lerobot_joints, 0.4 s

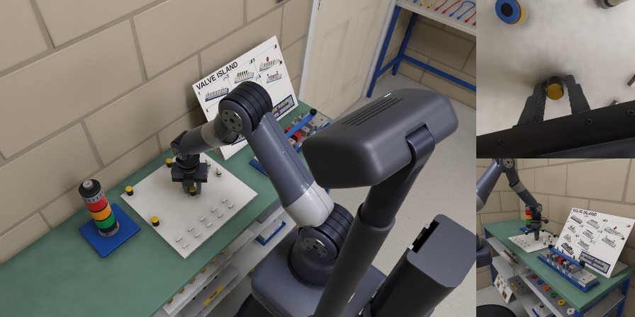R joints -8 49 87 -1 44 56, 523 63 829, 0 -1 -100, -73 -68 1, 31. Torso joints 498. Base. Camera -132 506 1904, 46 -46 -76, -71 -71 0
{"j1.pos": -7.9, "j2.pos": 48.8, "j3.pos": 87.1, "j4.pos": -0.8, "j5.pos": 44.0, "j6.pos": 55.7, "grip.pos": 28, "t1.pos": 497.6, "forward.pos": 0.0, "left.pos": 0.0, "turn_left.pos": 0.0}

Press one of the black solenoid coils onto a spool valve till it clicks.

{"j1.pos": -7.9, "j2.pos": 49.0, "j3.pos": 86.9, "j4.pos": -0.8, "j5.pos": 44.2, "j6.pos": 55.7, "grip.pos": 0, "t1.pos": 497.6, "forward.pos": 0.0, "left.pos": -0.1, "turn_left.pos": 0.0}
